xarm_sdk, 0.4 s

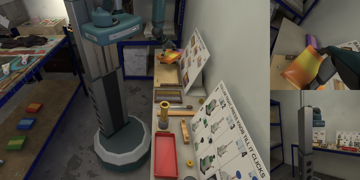R 151 439 125, 16 0 -99, 1 100 0, 96, tips 16 -23 117, 21 117 117, 5 116 120. Base. Camera 838 -495 735, -59 50 -64, 68 73 -6
arm.set_servo_cartesian([150.6, 438.8, 125.1, -180.0, 9.0, 179.3])
arm.set_gripper_position(850)
arm.move_thumb(15.6, -22.7, 116.6)
arm.move_index(21.3, 117.3, 117.0)
arm.move_middle(4.6, 116.5, 120.1)
base.move(0.0, 0.0, 0.0)

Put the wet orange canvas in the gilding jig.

arm.set_servo_cartesian([151.0, 439.1, 125.3, -180.0, 8.9, 179.3])
arm.move_thumb(14.0, -18.9, 118.0)
arm.move_index(21.0, 111.9, 119.4)
arm.move_middle(5.0, 108.4, 122.1)
base.move(-70.1, 8.9, -14.9)
